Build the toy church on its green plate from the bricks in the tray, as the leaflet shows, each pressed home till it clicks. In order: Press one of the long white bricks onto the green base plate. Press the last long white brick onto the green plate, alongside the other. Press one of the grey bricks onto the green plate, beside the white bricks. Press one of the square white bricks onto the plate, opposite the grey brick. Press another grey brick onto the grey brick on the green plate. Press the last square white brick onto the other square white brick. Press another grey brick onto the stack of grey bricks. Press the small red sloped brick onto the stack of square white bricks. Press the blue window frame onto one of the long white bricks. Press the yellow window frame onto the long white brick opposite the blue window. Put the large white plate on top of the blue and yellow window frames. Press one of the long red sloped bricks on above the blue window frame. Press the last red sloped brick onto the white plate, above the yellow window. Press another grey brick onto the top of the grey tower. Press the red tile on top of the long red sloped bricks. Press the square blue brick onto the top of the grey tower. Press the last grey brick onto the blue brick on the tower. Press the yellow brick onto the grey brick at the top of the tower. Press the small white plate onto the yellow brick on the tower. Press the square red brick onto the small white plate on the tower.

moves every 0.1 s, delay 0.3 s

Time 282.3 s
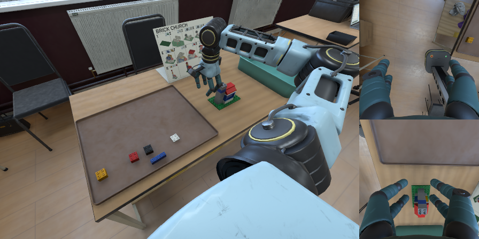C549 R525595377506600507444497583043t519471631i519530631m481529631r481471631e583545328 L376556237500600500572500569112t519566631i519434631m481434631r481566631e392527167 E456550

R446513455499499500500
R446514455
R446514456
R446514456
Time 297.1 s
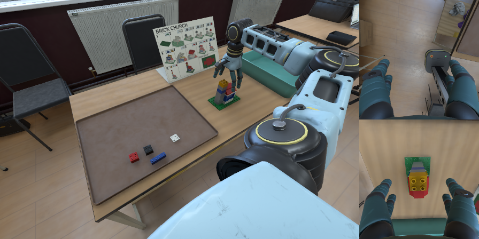C549 R554600400505600508445496584110t519436632i519562632m481561633r481439633e584545327 L376557237500600500572500569112t519566631i519434631m481434631r481566631e392527166 E456550

R488477486t500511500i500489500m500489500r500511500
R477481475t500512499i500488500m500489500r500511500
R466496465499500500500t500512495i500489496m500489496r500511497
R459511459498499501500t500512488i500489491m500489491r500511492
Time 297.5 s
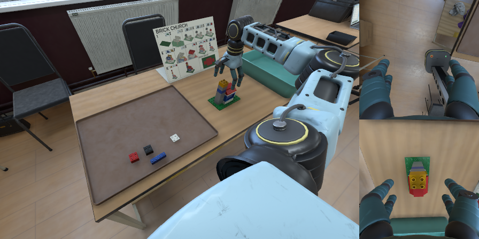C549 R554597400505600508445496584095t519444631i519556631m481556631r481444631e584545327 L376557237500600500572500569112t519566631i519434631m481434631r481566631e392527166 E456550

R457522456t500516483i500485484m500485484r500514485
R456528454497499502500t500513485i500485484m500485484r500515483
R456530454497500502500t500509490i500488487m500488487r500512486
R456531454497500502500t500503496i500495494m500495494r500508491
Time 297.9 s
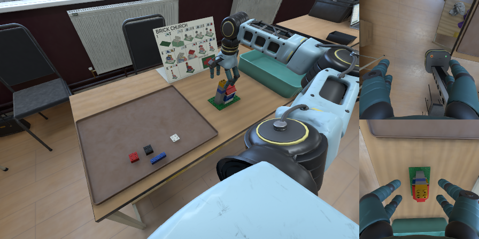C549 R544594391505600508445496584067t519459626i519543628m481543628r481457629e586543325 L376557237500600500572500569112t519566631i519434631m481434631r481566631e392527167 E456550

R456530454497499502500t500502498i500497496m500497496r500503496
R456530454497499502500i500498499m500498499r500501499
R456530454497499503500t500505497i500492497m500492497r500507498
R456531455497499502500t500500501i500499499m500499499r500501499
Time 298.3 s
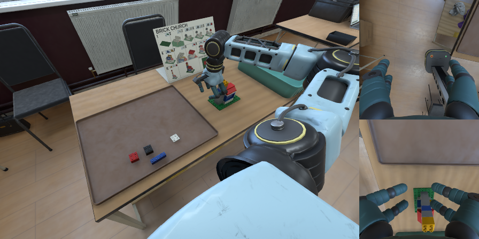C549 R529604376504600506445497583038t519473611i519528612m481528612r481472612e586544325 L376557237500600500572500569112t519566631i519434631m481434631r481566631e392527167 E456550

R457530456497499502500t500499500
R459528457t500498501r500497500
R464524462498500502500t500499500
R469521467
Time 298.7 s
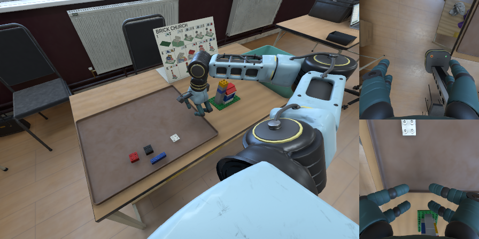C549 R514614361502600503444499583030t519476609i519523610m481523610r481477610e582548329 L376557237500600500572500569112t519566631i519434631m481434631r481566631e393527167 E456550

R477517475
R484515482
R491509490e492506504
Re494500503
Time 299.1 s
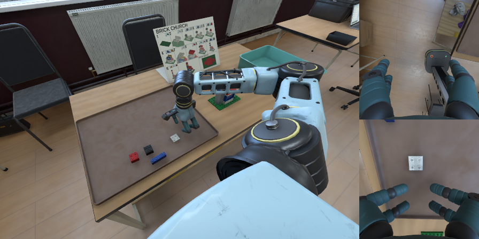C549 R501623348501600501444500583035t519474610i519525610m481526610r481474610e575556334 L376557237500600500572500569112t519566631i519434631m481434631r481566631e393527166 E456550

R499501498
hold
hold
hold
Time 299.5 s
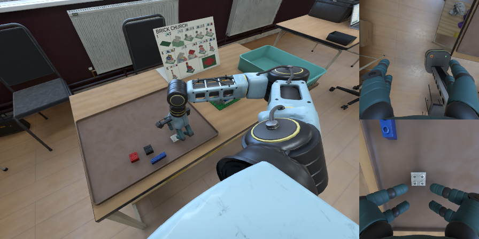C549 R496627343501600500444500583035t519474610i519525610m481526610r481474610e571559336 L377557237500600500572500569112t519566631i519434631m481434631r481566631e393527166 E456550

R501506500
R502512500
R502517499
R502517499
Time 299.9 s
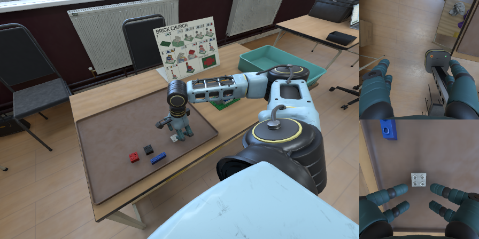C549 R496627343500600500444500583035t519474610i519526610m481526610r481474610e571559336 L376557237500600500572500569112t519566631i519434631m481434631r481566631e393527166 E456550

R501514499
R501511500
hold
hold
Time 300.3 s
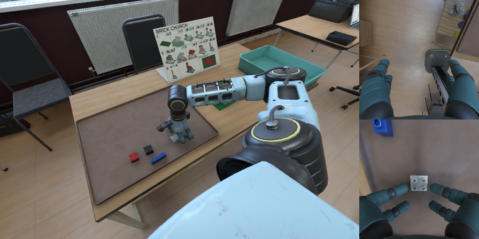C549 R496633343500600500444500583035t519474610i519526610m481526610r481474610e571560336 L376557237500600500572500569112t519566631i519434631m481434631r481566631e393527166 E456550

hold
hold
hold
hold
hold
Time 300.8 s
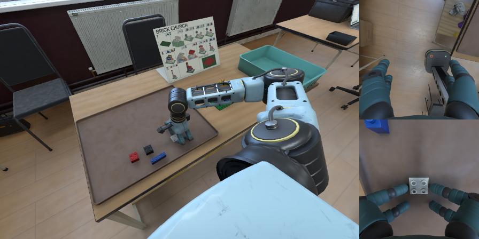C549 R497635343500600500444500583035t519474610i519526610m481526610r481474610e570561336 L376557237500600500572500569112t519566631i519434631m481434631r481566631e393527166 E456550

R501500500
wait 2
Rt500504499i500496499m500497499r500504499
hold
Rm500497499
Rt500505500i500494500m500494500r500505500
Rt500505500i500495500m500495500r500505500
Rt500505500i500495500m500495500r500505500
Rt500499500i500500499m500495500r500505500
